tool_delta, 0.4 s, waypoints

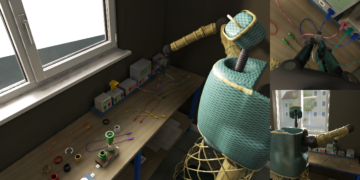R 274 985 1647, -11 99 4, 35 0 94, 16. Camera 1162, 0 59 81, 100 -1 0

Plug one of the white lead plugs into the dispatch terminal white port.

R545465588496498530484
